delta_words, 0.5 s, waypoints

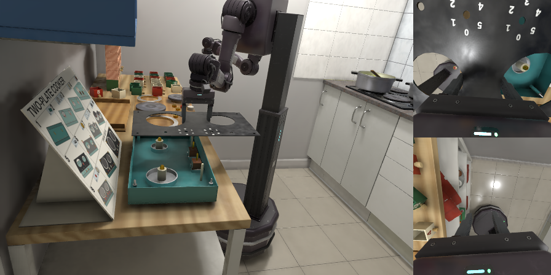R 30 396 1998, 0 100 0, 92 0 38, 46. L -3 375 1012, 1 100 0, -98 1 -20, 81. Base. Camera 496, 4 40 92, 100 -10 0

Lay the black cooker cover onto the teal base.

R right 0 tipaway 0 L left 18 up 2 near 42 ccw 33 close 12 B500500500
